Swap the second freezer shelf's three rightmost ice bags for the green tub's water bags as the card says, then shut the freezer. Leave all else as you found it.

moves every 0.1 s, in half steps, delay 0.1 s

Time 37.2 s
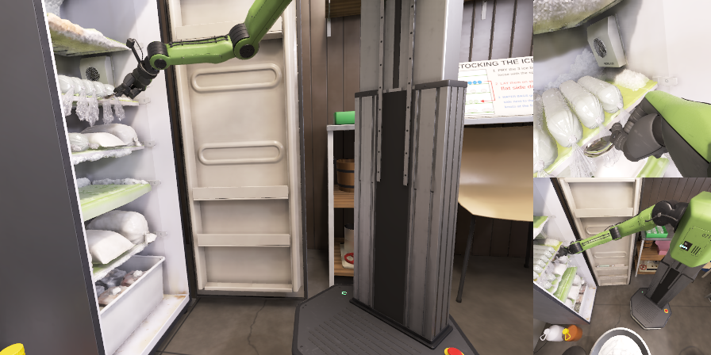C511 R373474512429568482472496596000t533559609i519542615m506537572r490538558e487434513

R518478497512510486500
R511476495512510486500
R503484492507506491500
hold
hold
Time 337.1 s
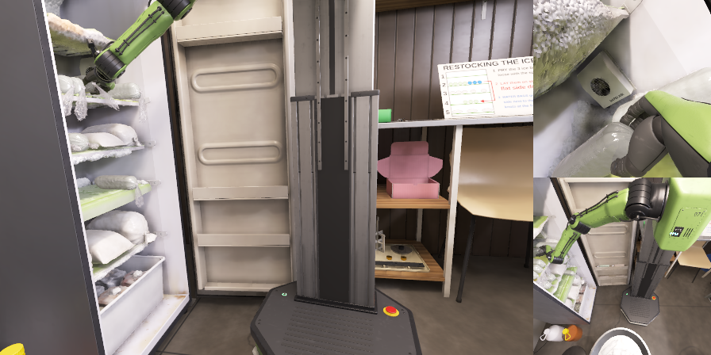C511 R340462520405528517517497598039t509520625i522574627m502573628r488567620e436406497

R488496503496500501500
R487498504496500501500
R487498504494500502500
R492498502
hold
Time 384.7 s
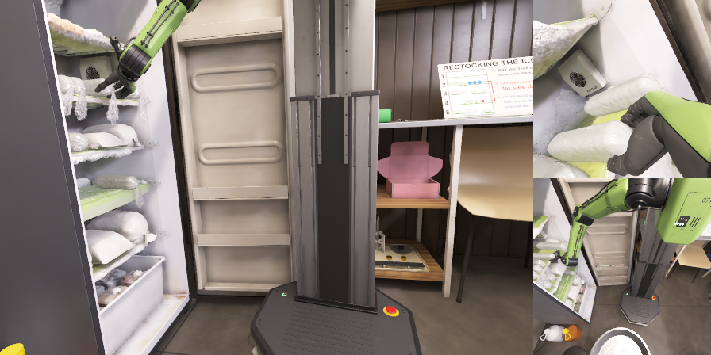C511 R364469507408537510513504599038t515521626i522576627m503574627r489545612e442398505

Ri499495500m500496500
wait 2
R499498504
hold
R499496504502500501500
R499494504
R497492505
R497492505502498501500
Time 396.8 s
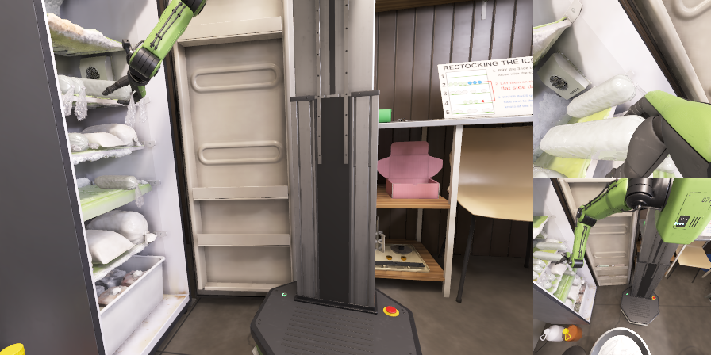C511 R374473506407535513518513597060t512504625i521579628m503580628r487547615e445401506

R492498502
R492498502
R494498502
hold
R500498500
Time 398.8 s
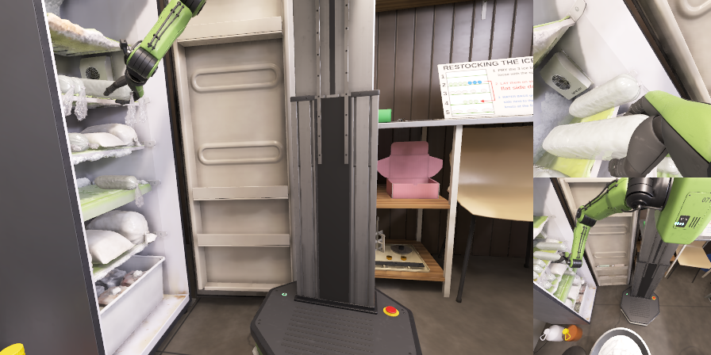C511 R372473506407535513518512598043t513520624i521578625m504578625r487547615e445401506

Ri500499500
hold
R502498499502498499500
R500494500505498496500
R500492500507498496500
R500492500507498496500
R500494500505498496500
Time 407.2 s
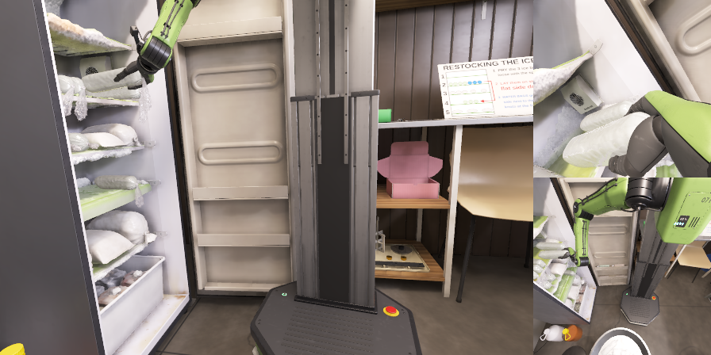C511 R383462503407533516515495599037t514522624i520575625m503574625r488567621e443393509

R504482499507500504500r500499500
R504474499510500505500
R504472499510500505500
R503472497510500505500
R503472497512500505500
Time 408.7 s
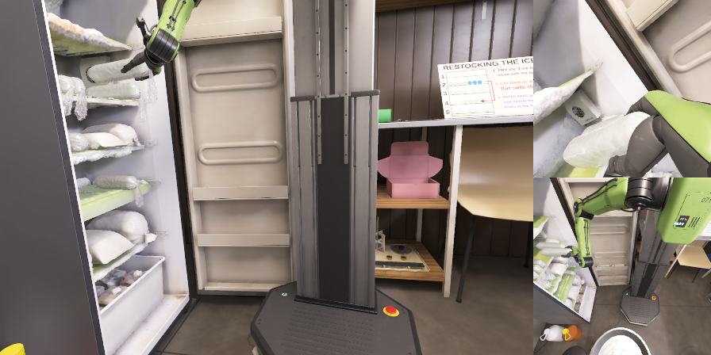C511 R395456499407530522520492598037t514522624i520575625m503574625r488567621e444394510

R560506478474498505500
R555506480473498506500
R547504482476500505500
R530502489486500502500
hold
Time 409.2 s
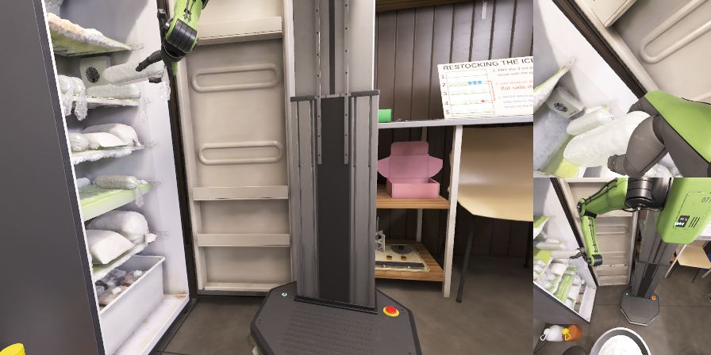C511 R407458494407532515520513597037t516523624i520576625m503574625r488567621e448394513

Rt504536487i500476494r499500500
hold
hold
hold
R502498499
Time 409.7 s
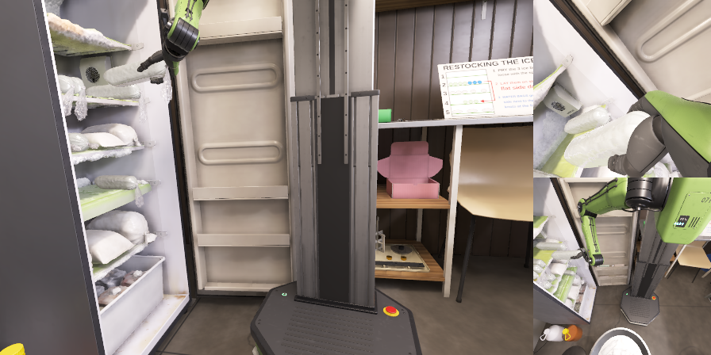C511 R407458494407533515520513597037t515523624i520576626m503574625r487567621e448394513

R502502499e498506501
R500510500e498514501
R500520500e498522501
R500528500e500530500
R502534499t504535487m501489498r501500500e500538500
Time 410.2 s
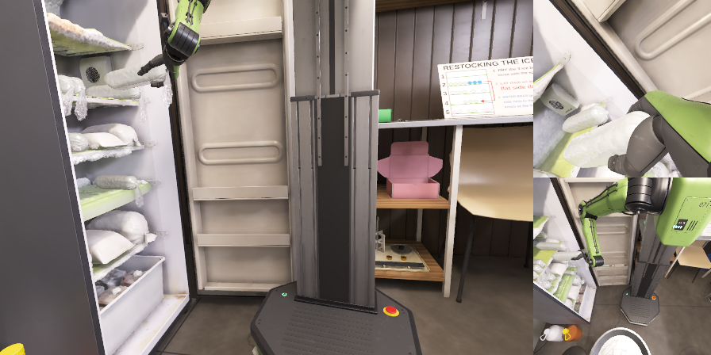C511 R407463494407532515520513597037t515523624i520576626m503574625r487567621e448399513

R502542499e500544500
R502548499e502548499
R502554499e504552501
R502552499e502550501
R502548499e502548499
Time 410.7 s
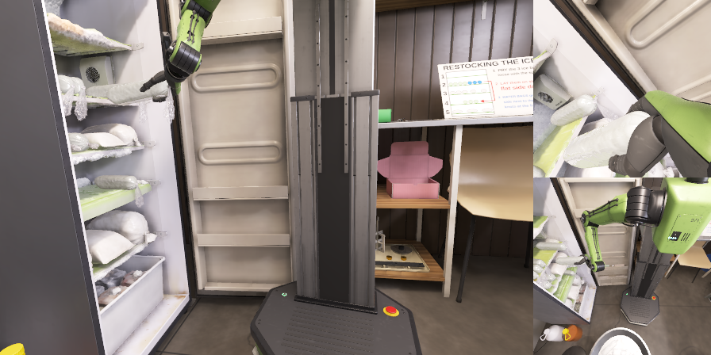C511 R407476494407533515521513597037t514523624i520576626m504574625r488567621e448412513

R502546499e500546500
R502546499e500546500
R504544499e500546500
R504546499e500548500
R502548499e500548500
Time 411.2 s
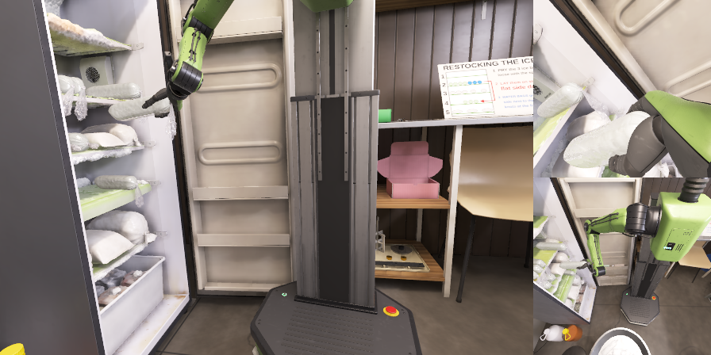C511 R407488494407533515521513597037t514523624i520576626m504574625r488567621e448424513

R502548499e500548500
R502542499e498544501
R502542499e498544501
R501544498e500546500
R501546498e500548500
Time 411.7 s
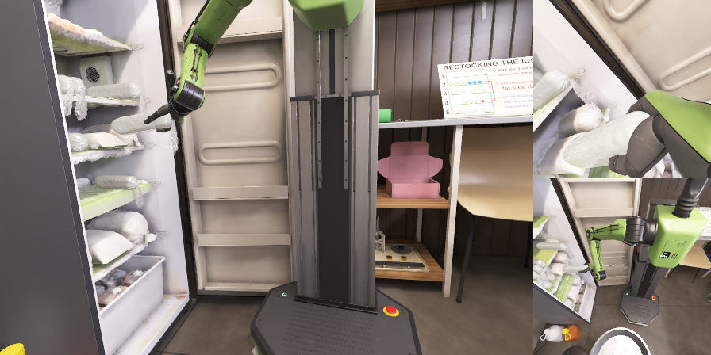C511 R407501494407533515521513597037t514523624i520576626m504574625r488567621e448437513

R502546499m501488497r500498499e500546500
R502546499e500546500
R502546499e500546500
R502548499e500548500
R502546499e500546500
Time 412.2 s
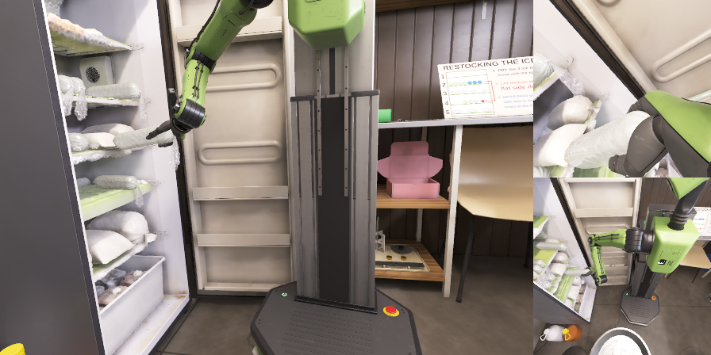C511 R407514494407533515521513597037t514523624i520576626m504574625r488567621e448449513

R502546499e500546500
R502546499e500546500
R502546499e500546500
R502546499e500546500
R502544499e500546500
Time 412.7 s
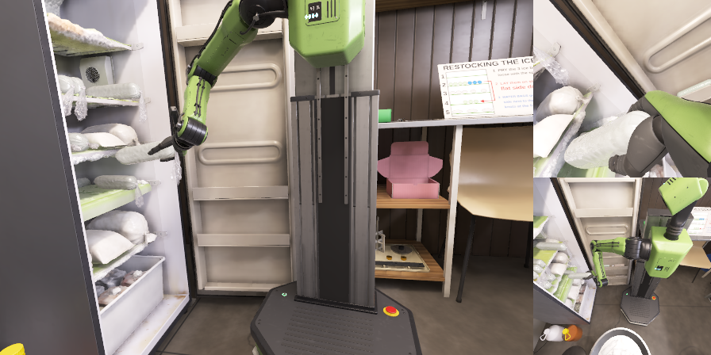C511 R407526494407533515521513597037t514523624i520576626m504574625r488567621e448462513

R502544499e500544500
R502542499e498544501
R502540499e498542499
R502534499e496540499
R502526499e496532499
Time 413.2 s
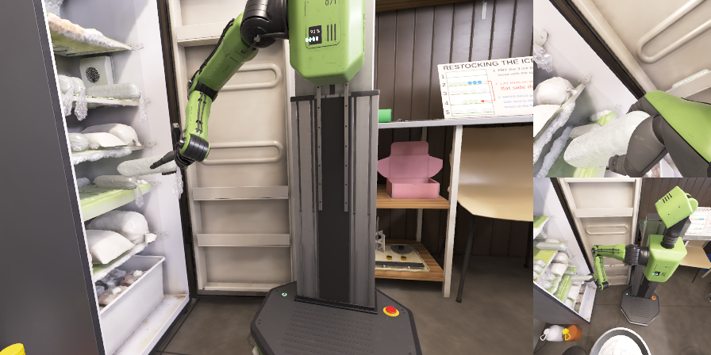C511 R407537494407533515520513597037t514523624i520576626m504574625r488567621e448474513

R502516499e499518498
R500506500t506535487
hold
hold
hold
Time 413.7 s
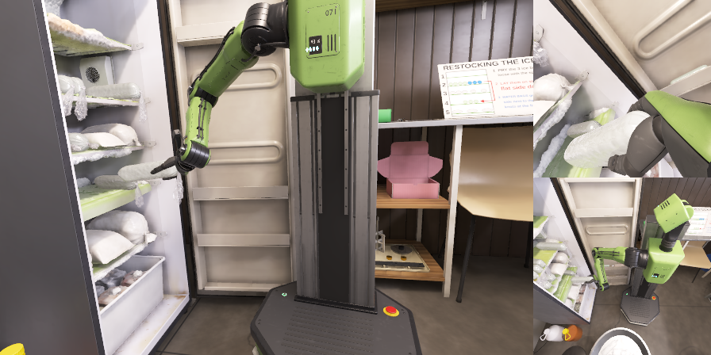C511 R408540494407532515520513597037t515523624i520576626m504574625r488566621e448476513

R474500510513502502500
R444502521525506501500
R424504526529508498500
R423502529526510497500
R424502531520508496500
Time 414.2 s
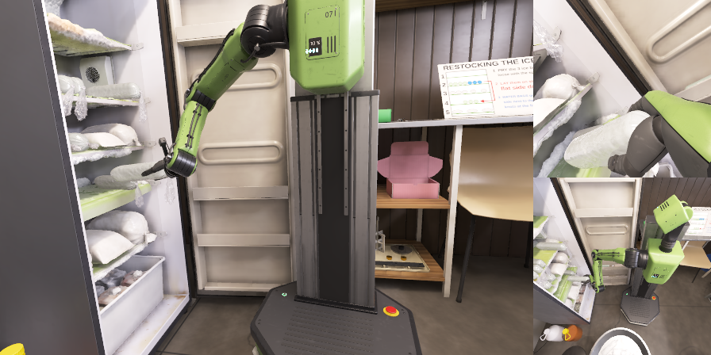C511 R394542499408530525525495597037t515523624i520576626m504574625r488566621e446480509

R427502529512504499500
R427504529
R427508529500502500500
R427508529
R429508529496500499500
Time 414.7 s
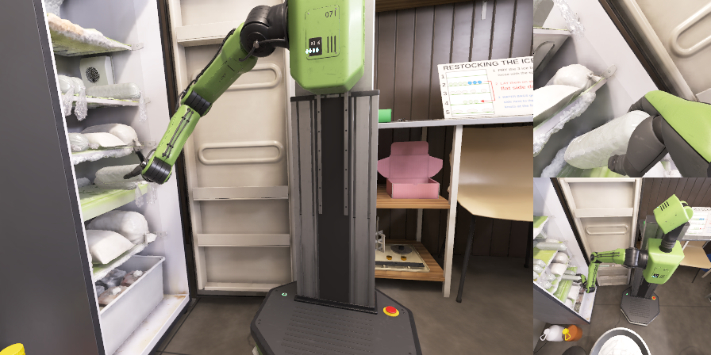C511 R373544507409530529528490596037t515523624i521576626m504574625r488566621e443483504

R433506526494500500500
R436506525492500500500
R444506523490500501500
R452506520490500501500
R456506519489500499500
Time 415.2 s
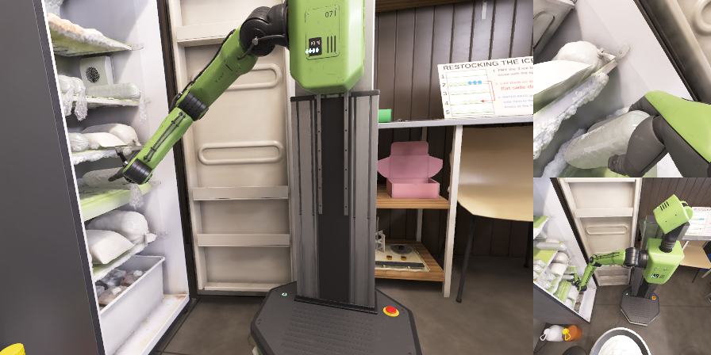C511 R358547513409532528528496596037t515523624i521576626m504574625r488566621e441486499

R457506517489500499500
R463510515487500500500
R470516513488500501500
R479516508488500501500
R488514503490500501500
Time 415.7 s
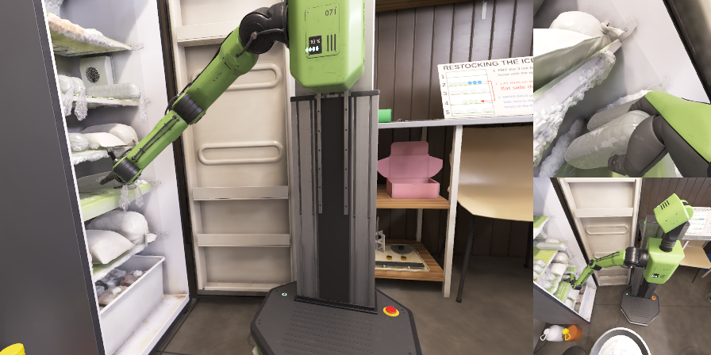C511 R349551516410536524528506596037t515523624i521576626m504574625r488566621e440489492

R496512501492500500500
R498510501494500502500
R500506500
hold
hold
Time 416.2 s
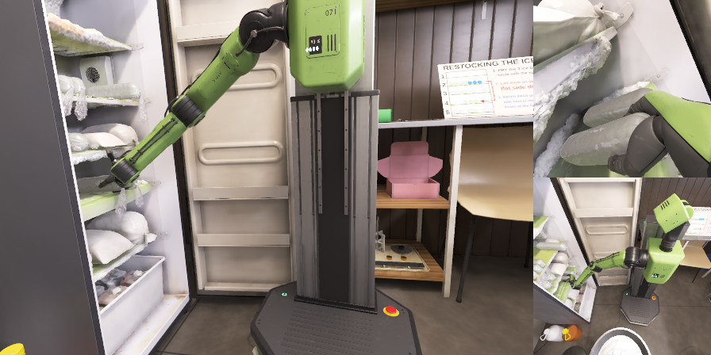C511 R349554517410537522528511595037t515523624i521576626m504574625r488566621e440491491

hold
R500498500500500500500t502519496i500488498m500494499r500499500
Rt499500500i500499500m500499500r500501500
Rt500499500i500502500m500501500r500502500
Rt501498500i500503500m500503500r500503500
Rt502498500i500504500m500504500r500504500
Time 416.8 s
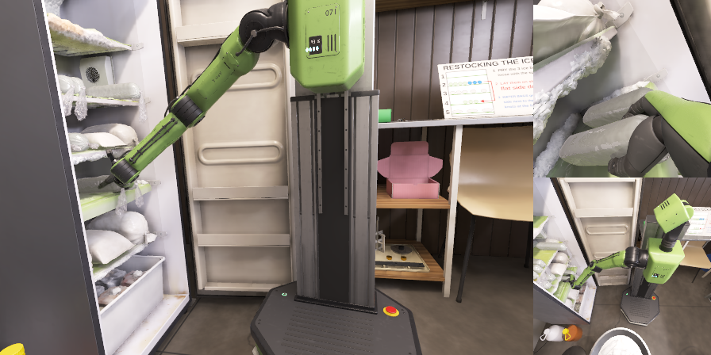C511 R348554516410538522528511595042t514519625i521578626m504576625r487569621e440491490

R501498502t502491500i500507500m500508500r500508500
Rt501486499i500510500m500514499r501516500
Rt501487499i500505500m500516499r501517500
Rt500495500i500501500m500515499r500510500
Rt499501500m501512499r500502500
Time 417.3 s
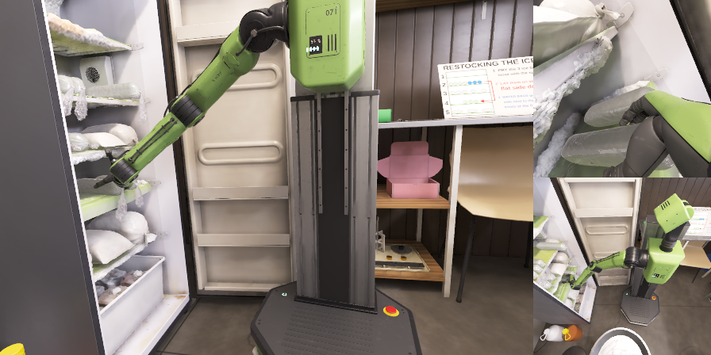C511 R348554515410537522528511595066t516505624i521586626m504587625r488588621e440491490

Rm501510499
Rr500498500
R505502509t500501500
Rm501507499
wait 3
Rm500506499
hold
Rr499500501
Rr499500500
hold
hold
R522500504506498500500
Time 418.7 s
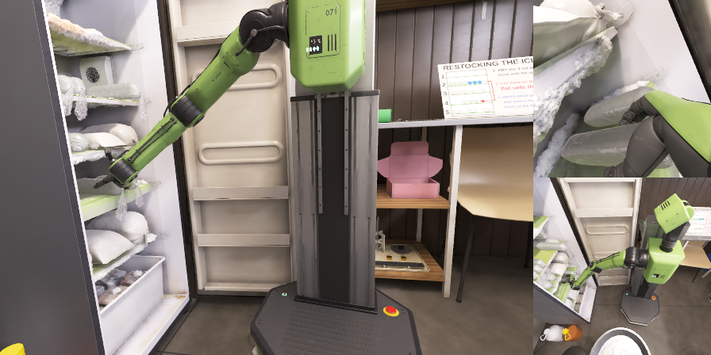C511 R348554515410537523529511595063t515508624i521585626m504588625r487585621e439491490

R541498497510498499500
R551498489511498501500
R552496487510498499500
R551496483508498500500m500504500
R552496478506500500500m500498500
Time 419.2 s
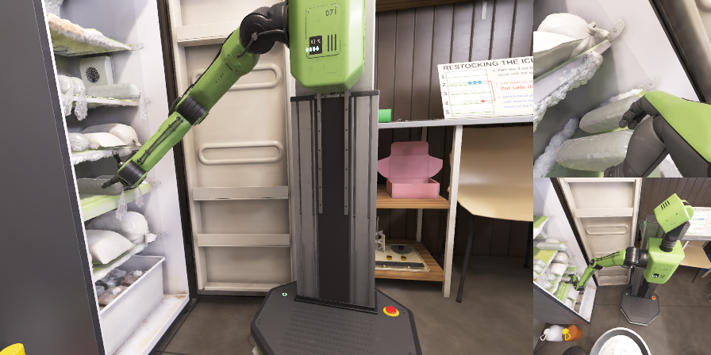C511 R359553513410535525528503596067t515508624i521585626m504595624r487585621e442488498

R567494474506500500500m500492501
R583494469506500500500m500491501
R591494469
R592492471
R594494471500502500500
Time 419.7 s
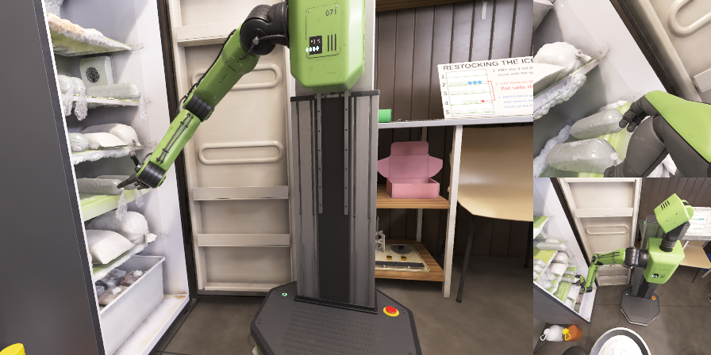C511 R380551506410534526528500596062t515508624i521585626m504585625r487585621e446485506

R594494471498502499500
R588494472496504499500
R574494476494504500500
R546496487496502499500
R517498495
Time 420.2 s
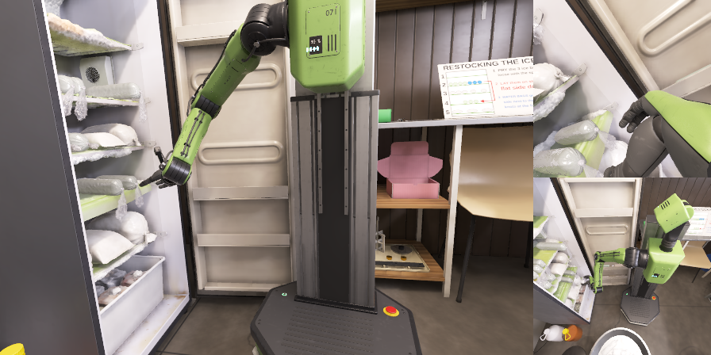C511 R400550500411536527530503595062t515508624i521585626m504585625r487585621e451486510

hold
hold
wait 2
R500502500
hold
R499502498500500500500
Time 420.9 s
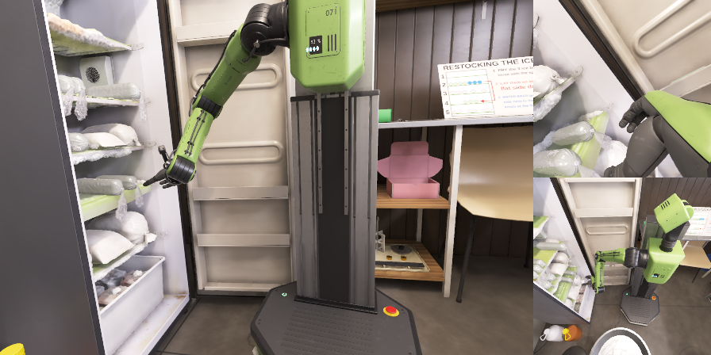C511 R400550500411537527530503595062t515508624i521585626m504585625r487585621e451486510

hold
hold
hold
R500496500
R500488500e500488500
R500480500e500480500
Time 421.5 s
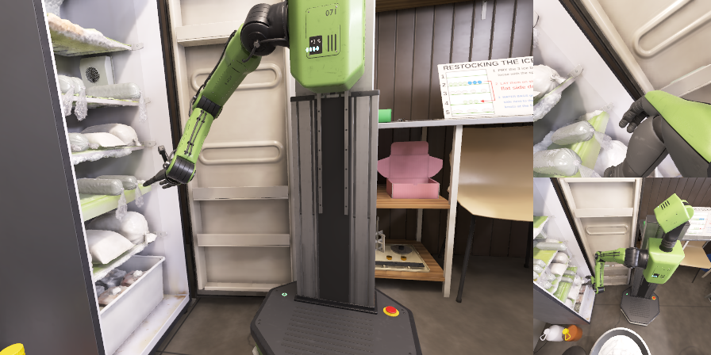C511 R400550500411536527530503595062t515508624i521585626m504585625r487585621e451485510

R500472500e500470500
R500466500e500464500
R500456500e500458500
R500450500e498452501
R500444500e496448501
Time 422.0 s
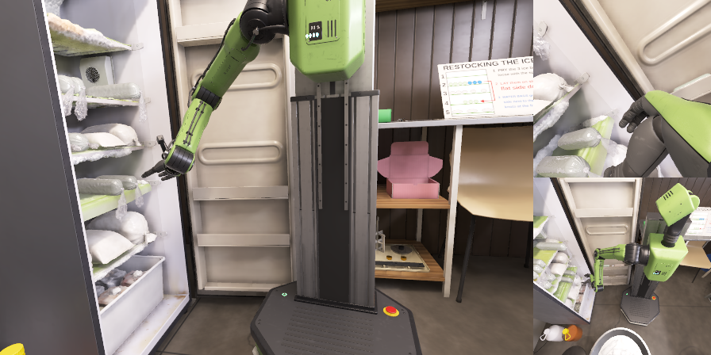C511 R400538500411536527530503595062t515508624i521585626m504585625r487585621e451476510

R501444502e496448501
R501446502e498450501
R500448500e498452501
R500450500e500452500
R500450500e498452501
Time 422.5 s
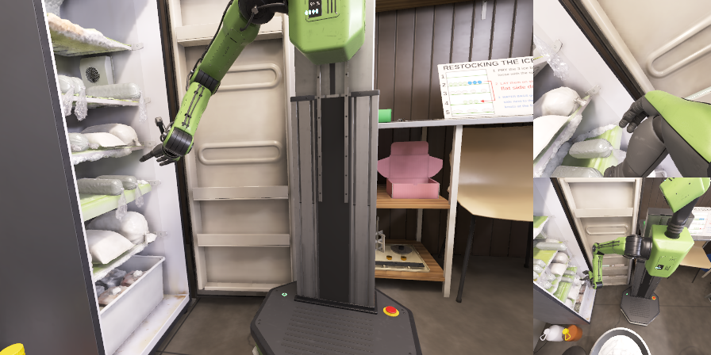C511 R400526500411536527530503595062t515508624i521585626m504585625r487585621e451462511

R499450502e500452500
R498450501e498452501
R500450500e500452500
R500450500e500452500
R501450502e500452500
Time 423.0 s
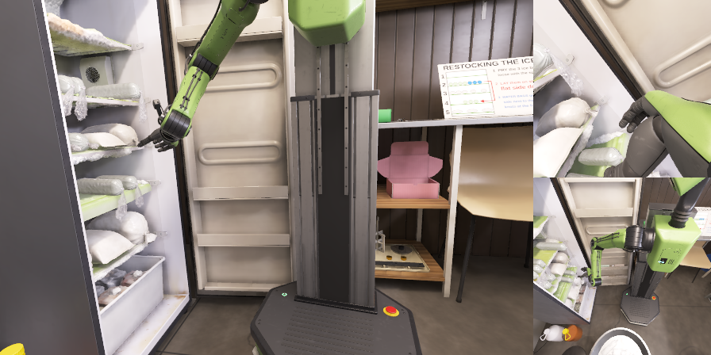C511 R400514499411536527530503595062t515508624i521585626m504585625r487585621e451450511

R501450502e498452501
R500452500e500454500
R500452500e500454500
R500452500e500454500
R500448500e498450501
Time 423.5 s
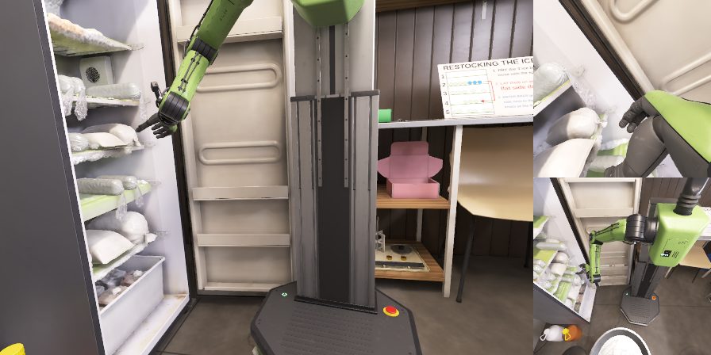C511 R400502500411536527530503595062t515508624i521585626m504585625r487585621e451437511

R500448500e498452501
R498450501e498452501
R499450502e500452500
R500450500e498452501
R500450500e500452500
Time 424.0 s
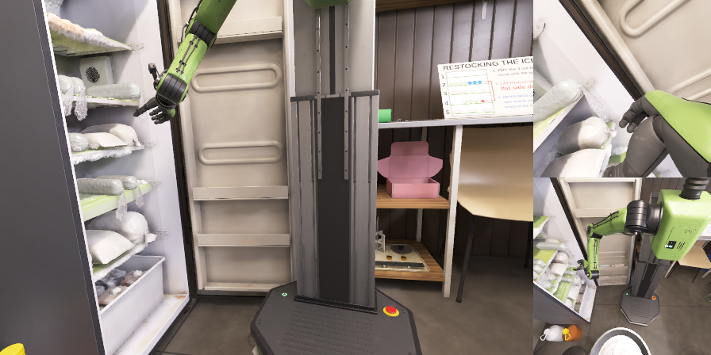C511 R400489500411536527530503595062t515508624i521585626m504585625r487585621e451425511

R500452500e500454500
R501452502e500454500
R500450500e500452500
R500450500e500452500
R500454500e500454500
